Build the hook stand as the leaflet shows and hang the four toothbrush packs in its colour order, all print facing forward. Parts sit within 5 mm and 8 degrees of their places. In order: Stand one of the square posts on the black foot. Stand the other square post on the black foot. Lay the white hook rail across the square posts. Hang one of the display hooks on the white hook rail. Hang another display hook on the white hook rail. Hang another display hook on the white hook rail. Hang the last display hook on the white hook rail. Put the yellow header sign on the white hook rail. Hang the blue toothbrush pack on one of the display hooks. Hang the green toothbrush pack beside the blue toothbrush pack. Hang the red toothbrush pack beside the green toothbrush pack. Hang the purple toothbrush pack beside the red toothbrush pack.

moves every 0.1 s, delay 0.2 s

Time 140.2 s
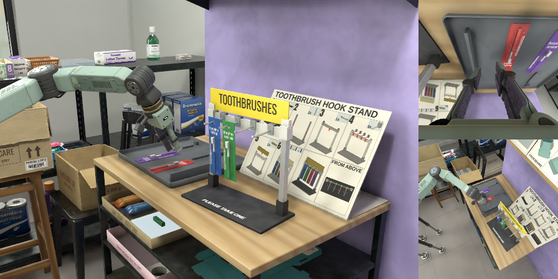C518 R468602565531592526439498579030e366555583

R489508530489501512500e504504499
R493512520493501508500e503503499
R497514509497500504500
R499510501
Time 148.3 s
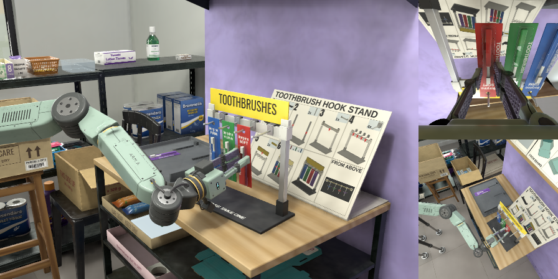C518 R517591498571481568431500573030e411564509

hold
R494501494
R488503488
R481505482
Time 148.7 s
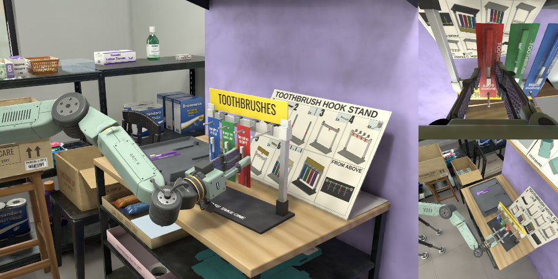C518 R517591498571481568431500573030e411564509

R477506483499500501500
R474506496496500505500
R473504515493500509500
R471502531490501513500
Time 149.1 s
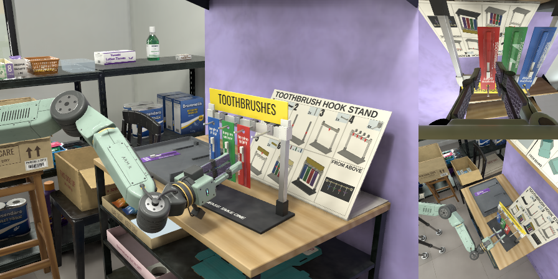C518 R509593491572481567432500573030e410562508

R470502539489501515500
R471502543488501515500
R472504543488501515500e473476555
R472504544488501516500e471489560
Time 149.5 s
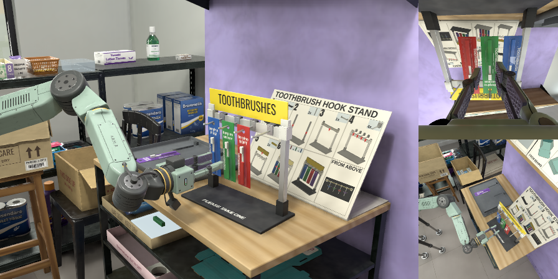C518 R496594504574505567433497575030e403546531

R473504545488500516500e468501564
R475504545488500515500e467514563
R476505547488500515500e463515559
R476505549488501515500e460512552
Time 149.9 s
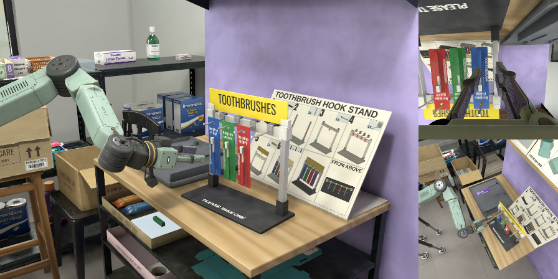C518 R485596522571533562435495576030e390545556

R477504548488501515500e460517547
R477504548488500515500e461517540
R478505550487500515500e460511533
R479505550488500515500e462505526
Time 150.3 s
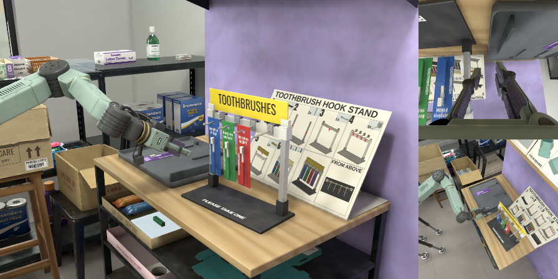C518 R475597542562558553438495578030e374552576

R478505550488500515500e465506522
R479505549488501514500e470508518
R479506549487501514500
R479506550488500514500
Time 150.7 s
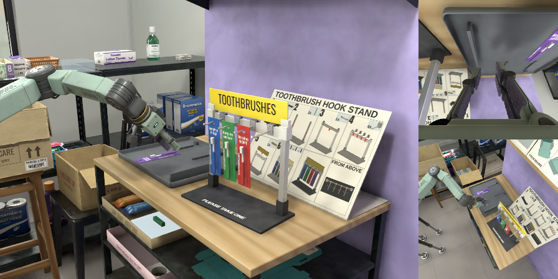C518 R466600563547578541439495579030e359555586

R480506549488500514500
R480506548488501514500
R480507549488501514500
R479508549488501513500
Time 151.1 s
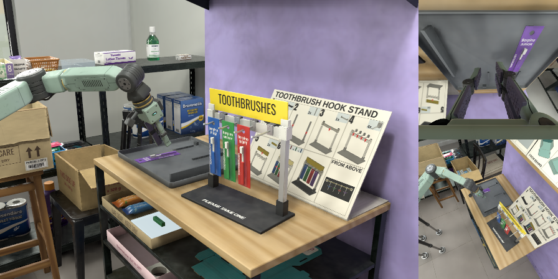C518 R458602583530592525441497581030e352558590

R481509545489501512500
R488511528494500508500
R495513512498500504500
R499510502
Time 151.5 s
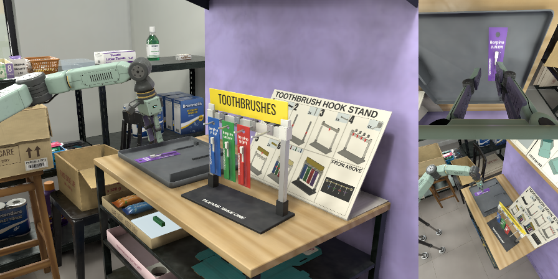C518 R450605603513599508443501582030e353561590

hold
hold
hold
R501505501
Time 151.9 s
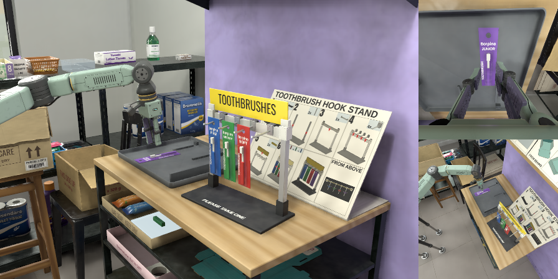C518 R449609604511599508443500582030e353562591

R501510501
R502515501
R502518501
R502518501
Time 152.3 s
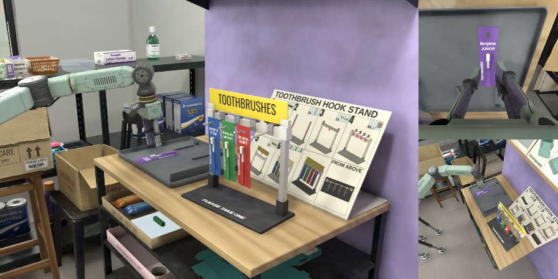C518 R449611605511599508443500582030e354564591

R502517502
R502512501
R501509501
R501506500
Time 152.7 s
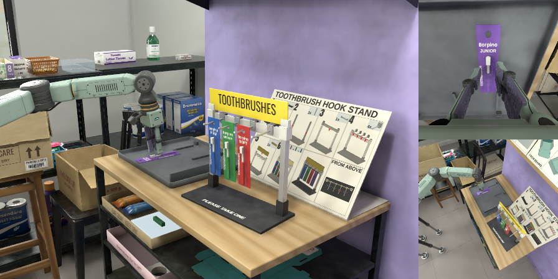C518 R450618605511599508442500582030e354567591

R500504500
hold
hold
R500500500500500500490
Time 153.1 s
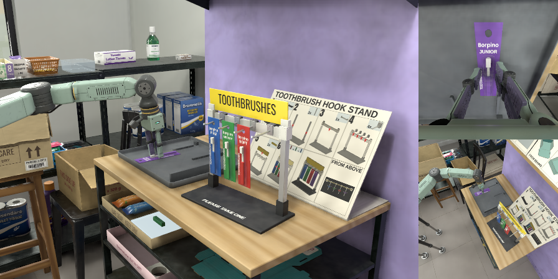C518 R451621605511599508443500582030e354568591

hold
hold
hold
hold
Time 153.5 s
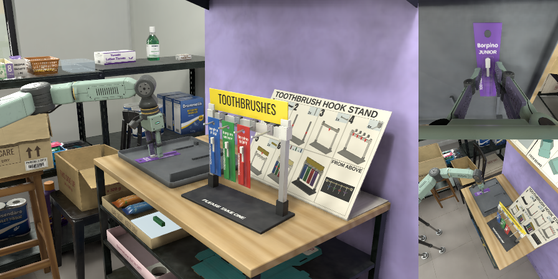C518 R451621605511599508443500582022e354568591

hold
R500491500
R500482499500499500500
R502476494500496498500
R505478488501493496500
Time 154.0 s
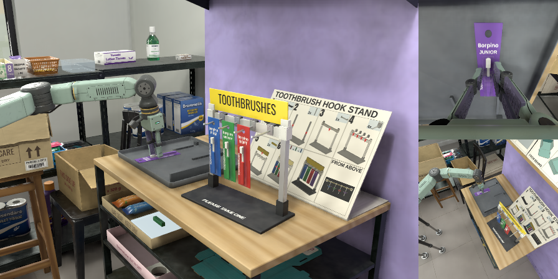C518 R451618605511599508442500582021e354566591

R507482480502488494500
R509489474502485493500
R510492471502483491500
R510492471502483491500
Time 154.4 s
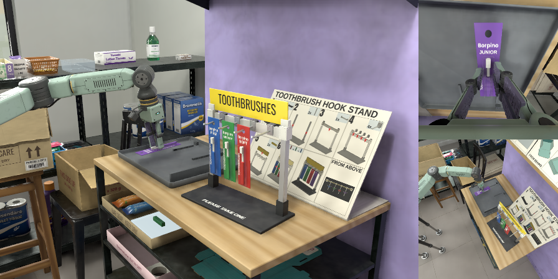C518 R453610599516598512432502574021e353562591

R510491471501483491500
R510492471500483491500
R510493471500483490500
R510493471500483489500
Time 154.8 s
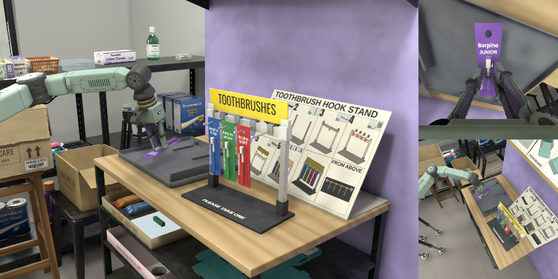C518 R457607587525595519417511555021e353559590

R510493471499484489500
R510493470498484489500
R510493471498485489500
R510493472498485488500
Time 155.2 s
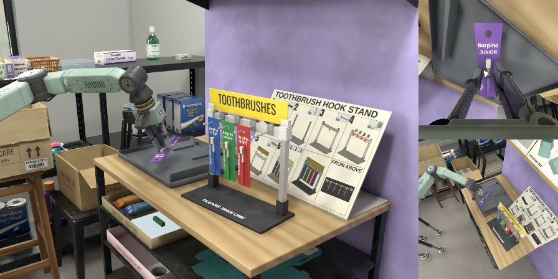C518 R461604574534590526409525533021e356557588

R510494472498485488500
R510494472497485488500
R510494472497485487500
R510494472497485487500
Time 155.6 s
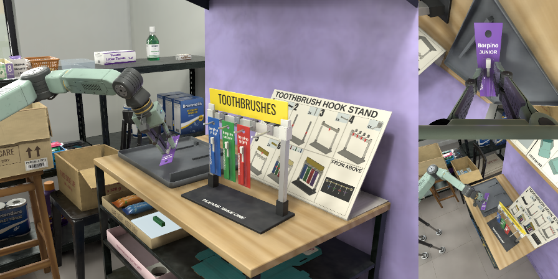C518 R465601562542585532410541512021e360555586

R510495472496486487500
R511495472496487487500
R511495473496487487500
R511494473495487486500
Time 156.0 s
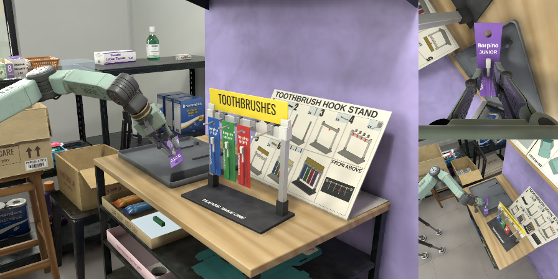C518 R469599550551578537419557491021e367554582

R511495473495487486500
R511496473494487486500
R511496473494488485500
R511495475494489486500
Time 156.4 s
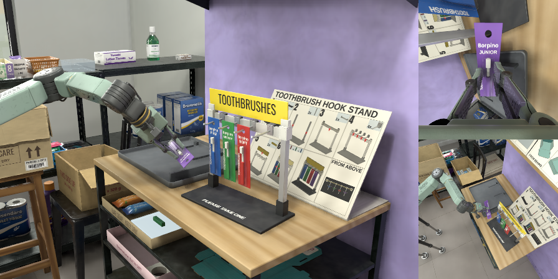C518 R474596539557570543435571472021e376555576

R512495475494489486500
R512496475494488485500
R512496475493489485500
R512496476493490485500
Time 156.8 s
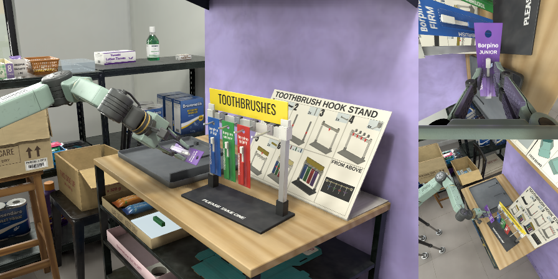C518 R478594528564561547457578455021e384557569

R513496476493490485500
R513497476493490485500e519504478
R513497476493490485500e518497475
R513496477493490484500e516490473
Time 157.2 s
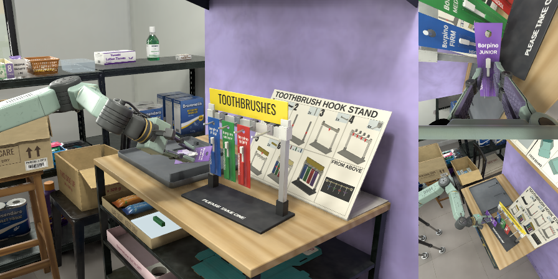C518 R484593518568552551482580442021e393560560

R514496477492491484500e514490474
R514497477492492484500e514497475
R514497477492492485500e514497473
R514498478492492485500e513496471
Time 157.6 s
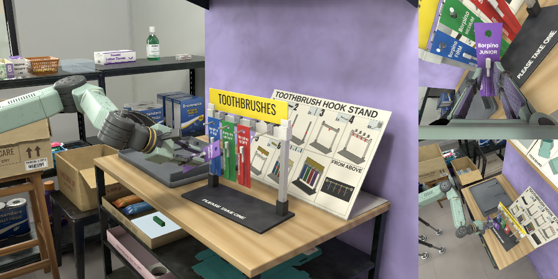C518 R489591508571542556509573432021e399557549

R514497478492493484500e512493469
R514498478492493484500e511497470
R515497478491493484500e510495468
R514498478491494484500e510501469
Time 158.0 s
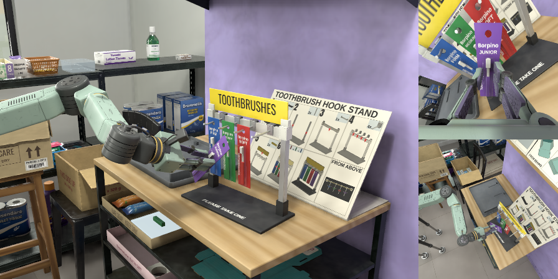C518 R495590498573533560533560427021e404555536

R515497478491494484500e509504469
R515499478491494484500e508504467
R516499478492495483500e507503465
R516498478492495483500e506503463
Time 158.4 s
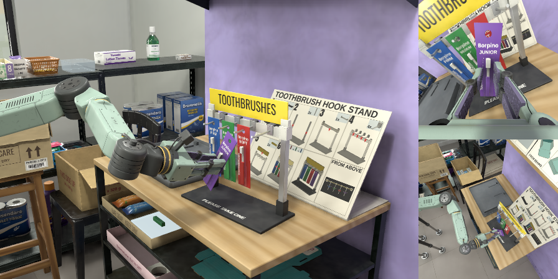C518 R502590489574524563552540424021e408556522

R516499478491495483500e504506464
R516499479491496484500e503507463
R516499483493497485500e502510468
R517498490494497488500
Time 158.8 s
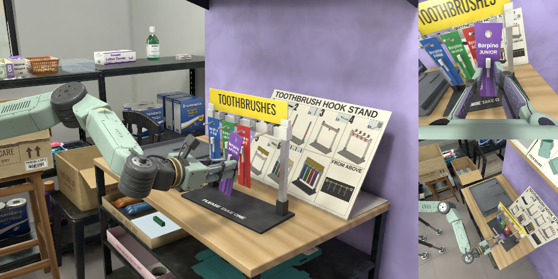C518 R508589480573514567565516426021e410559506

R518499502496498493500
R518499511499500497500
R512499511
hold
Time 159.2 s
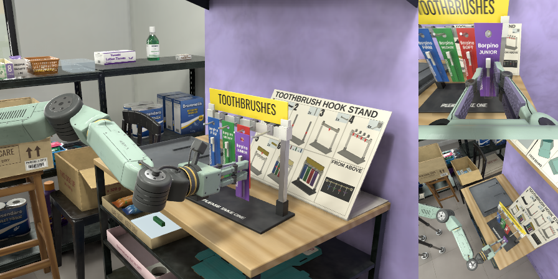C518 R515588477572509569569500428021e410563499

hold
hold
R501500501
R502500502499500500500
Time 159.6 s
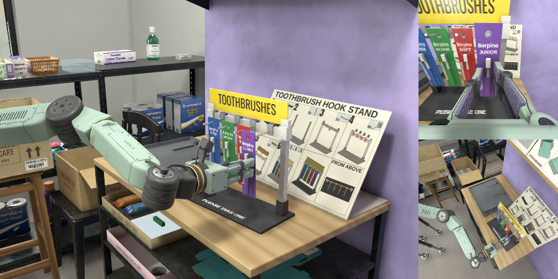C518 R518588479572508568569500427021e410564499

R504500504
R505499506
R507500507
R508502507
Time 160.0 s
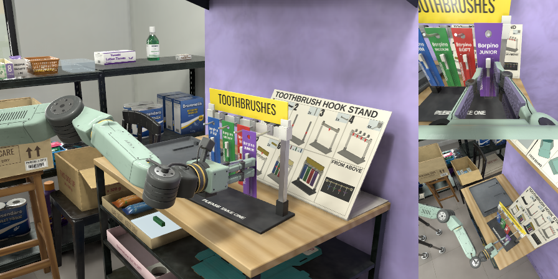C518 R519588481572509568569500427021e410564500

R508502508
R509501509
R509500509
R509500508
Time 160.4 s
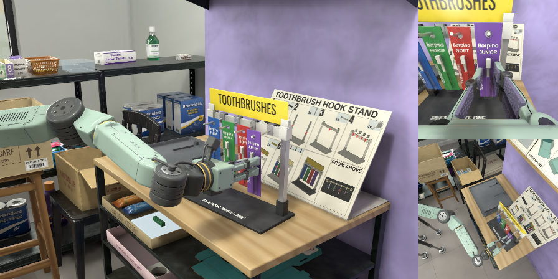C518 R522588484572509568569500427021e411566500

R507501506
R505502505
R503502503
hold
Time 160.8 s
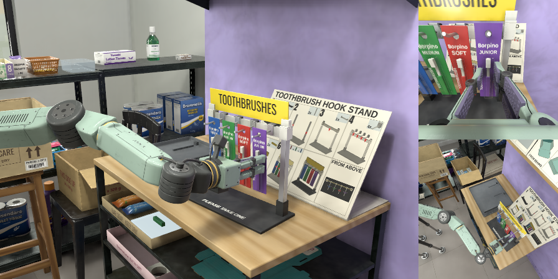C518 R526589487572509568569500427021e411567499

hold
hold
R500499500500500500508
hold
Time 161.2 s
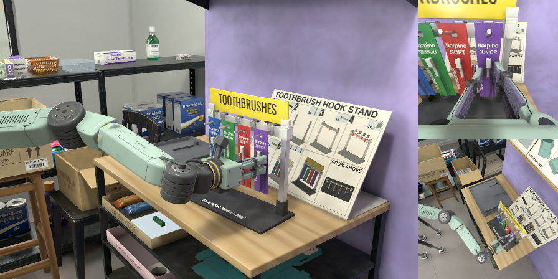C518 R526589487573509568569500427021e411567499

hold
hold
hold
hold
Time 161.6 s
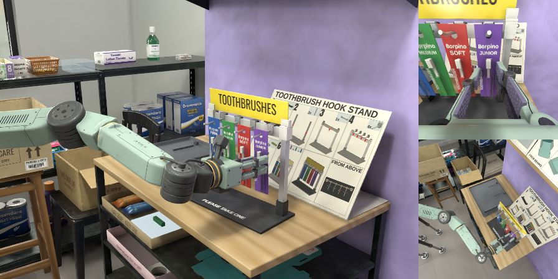C518 R526589487573509568569500427030e411567499

hold
hold
R494500494
R487499487
R480497480
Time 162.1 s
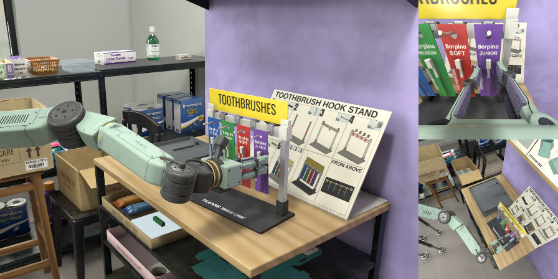C518 R526589487572509568569500427030e411567500

R477496479500499500470
R477492484500499501500
R479485491499500502500
R481477502497500503500
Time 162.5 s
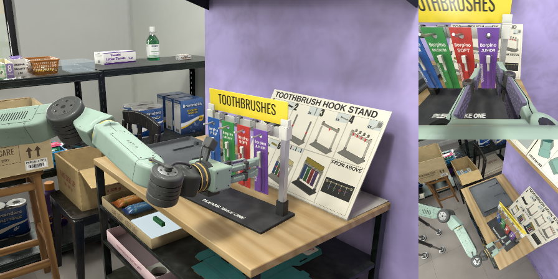C518 R517588480572509568569500427027e410563500

R484471511496499503500
R485469516496499504500
R486468516497500504500
R486468516497500504500
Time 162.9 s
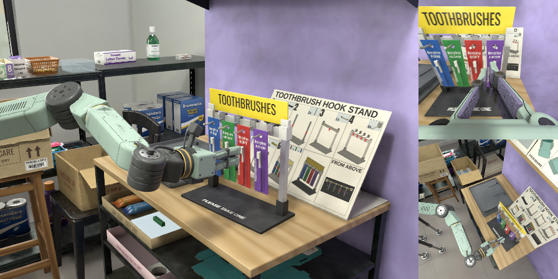C518 R510578481572514568569500427000e408552509

R486469516496499504500
R488471516496499504500
R491473517497500503500
R498480518498500502500
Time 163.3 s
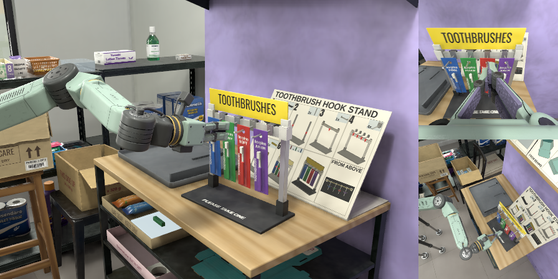C518 R504565488571522567569500427000e404542518

R506486519
R514493520
R519497520
R521499520
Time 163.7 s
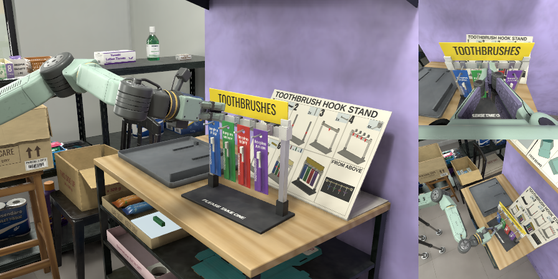C518 R503557495571525566568500427000e401539523

R521499520500500500500
R521499520
R520499519
R514499513
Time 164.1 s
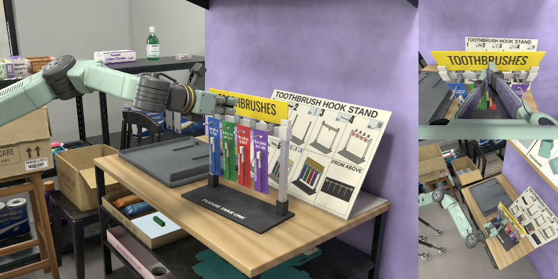C518 R513556504570526567569500428000e403542523

R508499507
R505500504
R504500504
R504500504
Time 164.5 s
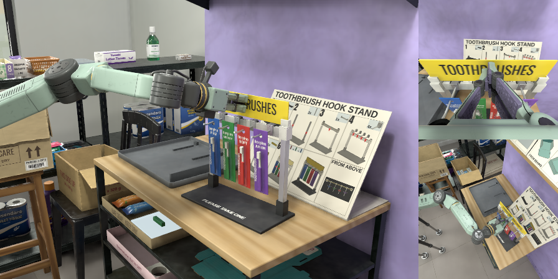C518 R518556509570526567569500427000e404544523

R504500503
hold
hold
hold
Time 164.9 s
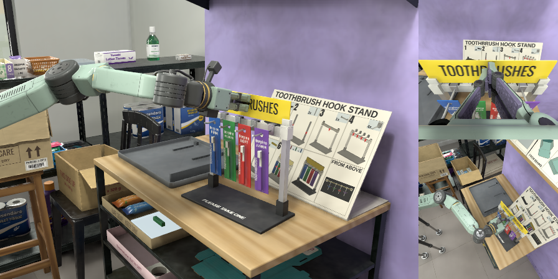C518 R520556511570525566569500427000e404544523

R499500500
R498500499
R497500498
R497500497500500500540
R497500496500500500540
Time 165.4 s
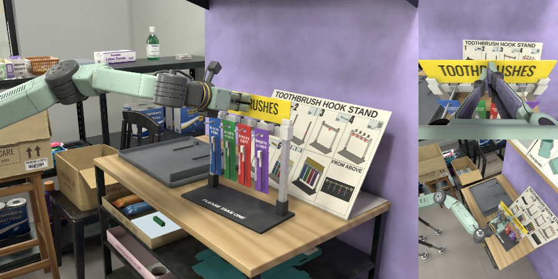C518 R520556510570525566569500427000e404544523

R496500495500500500540e498495498
R489500489500500500540
R481499481500500500540
R476500477500500501537
